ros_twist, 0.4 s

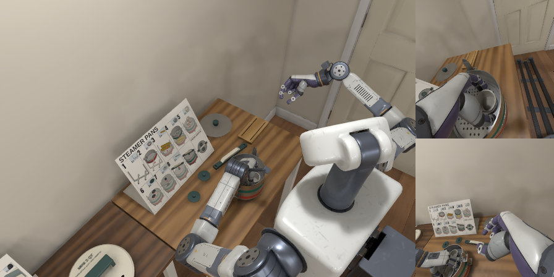R 459 -422 341, 7 76 -64, 100 -9 0, 11, tips 15 28 124, 16 65 124, 6 43 74, -10 40 66, -21 39 59. L 400 -188 89, -21 -15 -97, -57 82 0, 65, tips 14 -7 124, 24 -86 125, 6 -86 125, -10 -41 65, -22 -39 59. Base. Camera -30 459 1233, 48 -44 -76, -70 -71 -3

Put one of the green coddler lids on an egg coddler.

right_twist: {linear: {x: 0.003, y: 0.017, z: -0.008}, angular: {x: 0.00, y: 0.00, z: -0.02}}
right_gripper: {position: 0.016}
right_thumb: {thumb_x: 0.000, thumb_y: 0.000, thumb_z: 0.000}
right_index: {index_x: 0.000, index_y: 0.000, index_z: 0.000}
right_middle: {middle_x: 0.000, middle_y: 0.000, middle_z: 0.000}
right_ring: {ring_x: 0.000, ring_y: 0.000, ring_z: 0.000}
right_little: {little_x: 0.000, little_y: 0.000, little_z: 0.000}
left_twist: {linear: {x: 0.000, y: 0.000, z: 0.000}, angular: {x: 0.00, y: 0.00, z: 0.00}}
left_gripper: {position: 0.065}
left_thumb: {thumb_x: 0.000, thumb_y: 0.000, thumb_z: 0.000}
left_index: {index_x: 0.000, index_y: 0.000, index_z: 0.000}
left_middle: {middle_x: 0.000, middle_y: 0.000, middle_z: 0.000}
left_ring: {ring_x: 0.000, ring_y: 0.000, ring_z: 0.000}
left_little: {little_x: 0.003, little_y: 0.000, little_z: 0.003}
cmd_vel: {linear: {x: 0.000, y: 0.000}, angular: {z: 0.000}}
